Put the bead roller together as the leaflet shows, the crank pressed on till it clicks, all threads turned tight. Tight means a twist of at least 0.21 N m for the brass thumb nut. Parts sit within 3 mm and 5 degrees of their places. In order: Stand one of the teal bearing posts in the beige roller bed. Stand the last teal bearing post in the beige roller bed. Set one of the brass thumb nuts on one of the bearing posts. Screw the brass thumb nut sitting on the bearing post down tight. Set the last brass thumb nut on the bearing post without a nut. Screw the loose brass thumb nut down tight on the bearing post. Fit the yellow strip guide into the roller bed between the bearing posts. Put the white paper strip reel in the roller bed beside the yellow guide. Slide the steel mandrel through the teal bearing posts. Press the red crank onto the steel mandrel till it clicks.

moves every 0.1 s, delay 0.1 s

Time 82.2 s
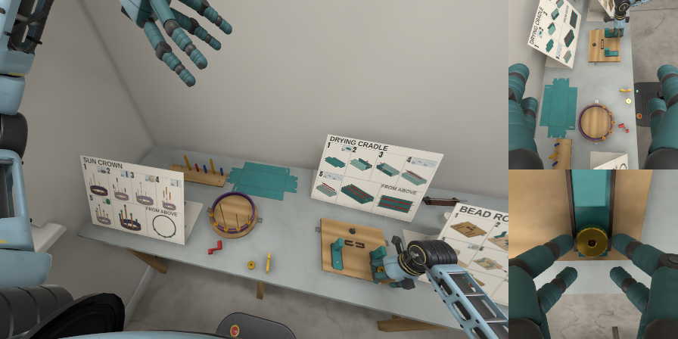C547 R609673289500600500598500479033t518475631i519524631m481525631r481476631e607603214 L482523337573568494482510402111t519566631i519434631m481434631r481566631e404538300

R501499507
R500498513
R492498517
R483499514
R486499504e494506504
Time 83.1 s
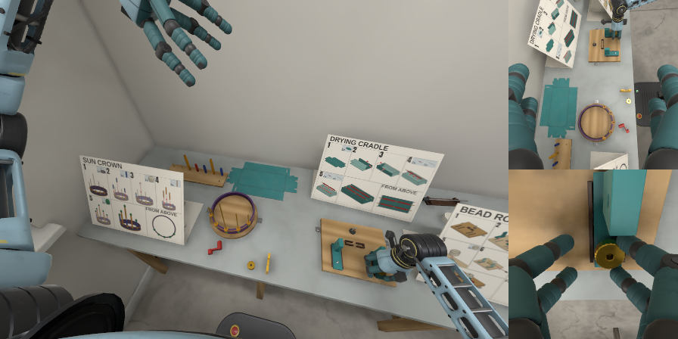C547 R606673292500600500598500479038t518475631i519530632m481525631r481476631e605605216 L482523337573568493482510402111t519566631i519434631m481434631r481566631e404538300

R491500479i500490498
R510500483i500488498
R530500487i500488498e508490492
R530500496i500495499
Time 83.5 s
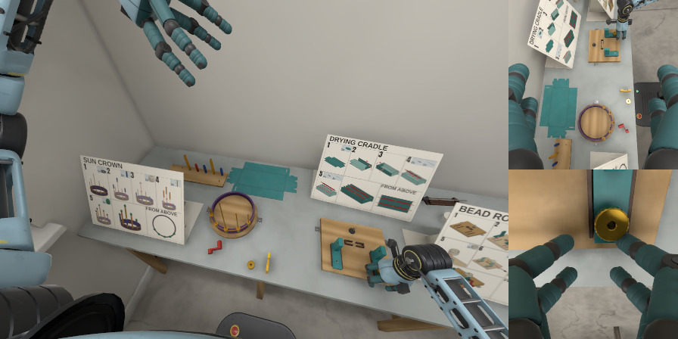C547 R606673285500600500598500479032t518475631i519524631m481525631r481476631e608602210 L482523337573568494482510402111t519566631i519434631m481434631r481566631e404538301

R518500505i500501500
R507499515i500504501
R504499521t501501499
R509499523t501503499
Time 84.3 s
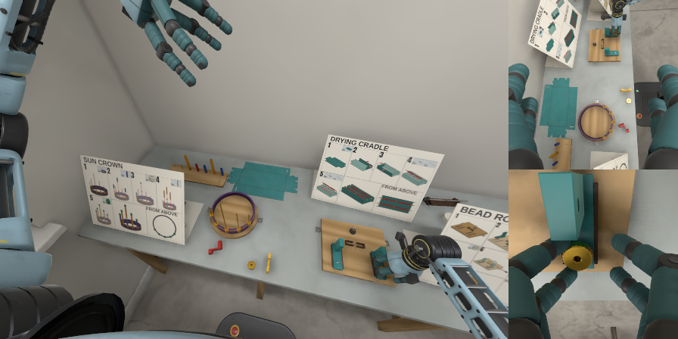C547 R612673293500600500598500479032t519476631i519524631m481525631r481476631e607604217 L482523337573568493482510402111t519566631i519434631m481434631r481566631e404538300

R482498493t500499501
R492499483
R495500477t500498501
R491500476i500494499
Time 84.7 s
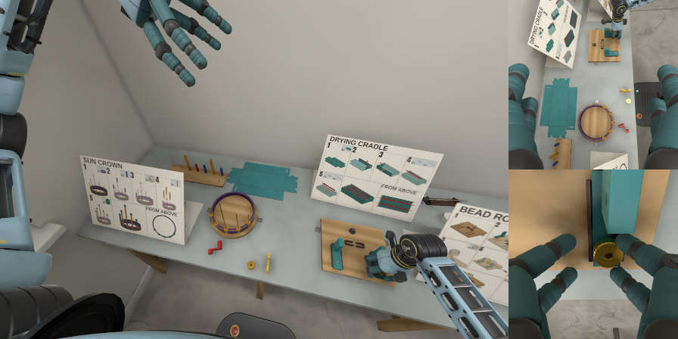C547 R606673292500600500598500479037t519477631i519530632m481525631r481476631e606605216 L482523337573568494482510402111t519566631i519434631m481434631r481566631e404538300

R491500479i500491498
R509500482i500489498
R530500487i500490498e508491492
R531500496i500495499e506494500
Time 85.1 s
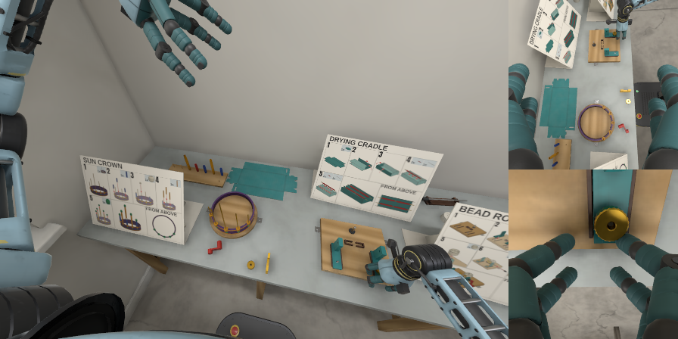C547 R606673285500600500598500479032t519476631i519524631m481525631r481476631e608601210 L482523337573568494482511402111t519566631i519434631m481434631r481566631e404538301

R518500506i500501500e501501508
R507499515
R504499521i500503501
R509499523t501503499
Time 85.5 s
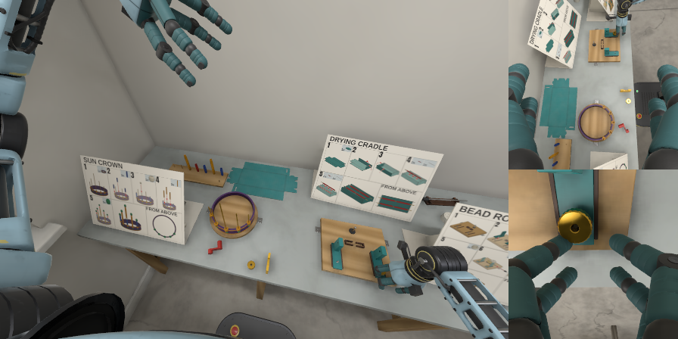C547 R612673286499600500598501479033t518473632i519523630m481525631r481476631e608601212 L482523337573568494482510402111t519566631i519434631m481434631r481566631e404538301

R510500522t501506499
R492500518t501509498
R471500512t501509498
R469499502t500504499
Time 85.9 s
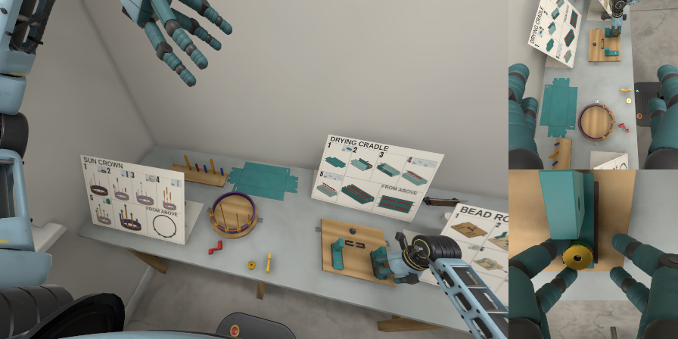C547 R612673293500600500598500479032t519476631i519525631m481525631r481476631e607604218 L482523337573568493482510402111t519566631i519434631m481434631r481566631e404538300

R481498492t500499500e495504494
R492499483
R494500477t500498501
R491500477i500494499
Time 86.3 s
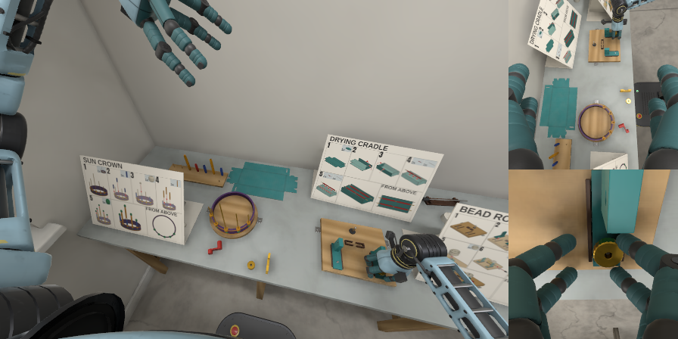C547 R606673291500600501598500479038t519476630i519531632m481525631r481476631e606604214 L482523337573568493482510402111t519566631i519434631m481434631r481566631e404538300

R491500479i500490498
R509499482i500488498
R530499486i500489498
R531500496i500494499e507493500
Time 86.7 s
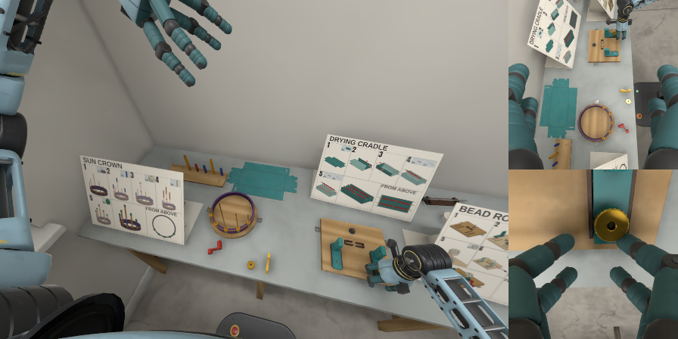C547 R606673285500600500598500479032t519476631i519524631m481525631r481476631e608601210 L482523337573568494482511402111t519566631i519434631m481434631r481566631e404538301

R518500506i500501500e501501508
R507500516
R504499522i500503501
R509499524t501503499
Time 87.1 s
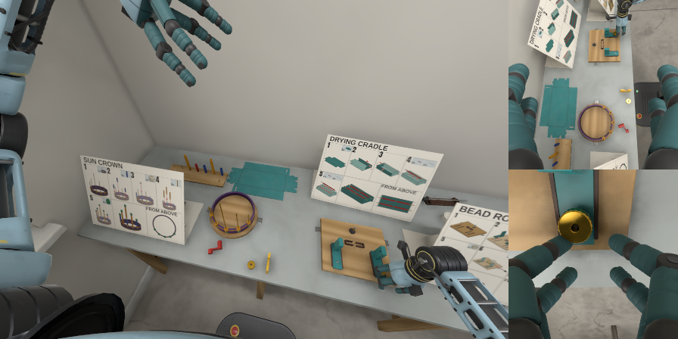C547 R612673287499600500598501479035t518471632i519523631m481525631r481476631e608602214 L482523337573568494482511402111t519566631i519434631m481434631r481566631e404538301

R511500521t501506499
R502500513t501509498i500501500
R489500505t500509498
R483499493
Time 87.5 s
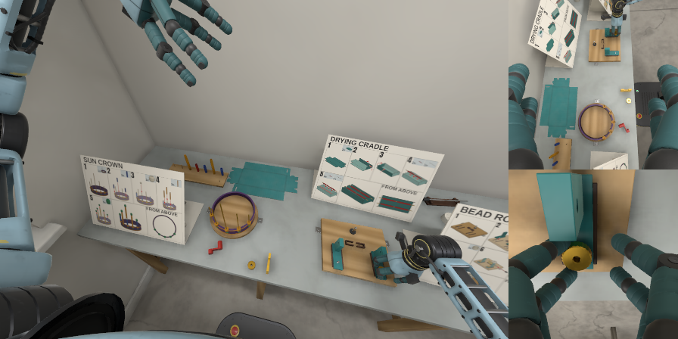C547 R613673292499600500598500479033t519475631i519524631m481525631r481476631e608603217 L482523337573568493482510402111t519566631i519434631m481434631r481566631e404538300

R485499485500497499500t500501500
R493499486500484500500t500498501e504494489
R501500491500468500500t500497501e509490495
R506500497500456500500e513487501
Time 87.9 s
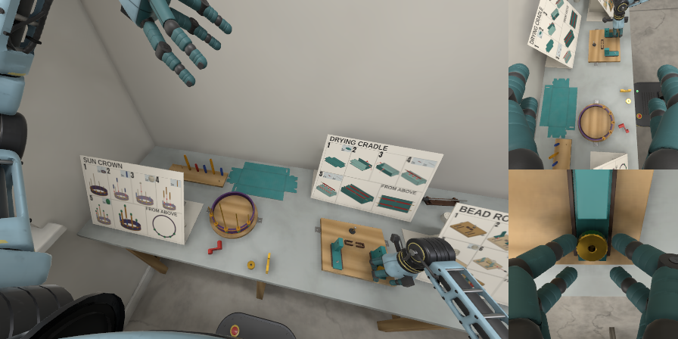C547 R610673290500600500599500488031t519477631i519525631m481525631r481476631e609601215 L482523337573568494482510402111t519566631i519434631m481434631r481566631e404538300

R508500500500451500500e514486505
R508499501500449501500e513486507
R508499502500451501500e511488507
R506499501500465500500
